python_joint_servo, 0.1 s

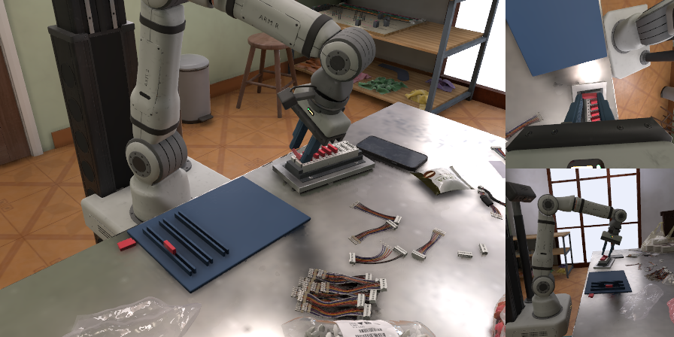R joints -12 5 103 6 93 -67, 408 97 837, -36 3 -93, -91 21 36, 27. Torso joints 158. Camera 871 -530 1271, -58 62 -52, 72 69 1
arm.servo_j([-0.209, 0.093, 1.793, 0.103, 1.615, -1.163])
arm.gripper.move(0.027)
torso.move(0.158)

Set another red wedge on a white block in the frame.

arm.servo_j([-0.466, 0.204, 1.671, -0.093, 1.732, -0.889])
arm.gripper.move(0.000)
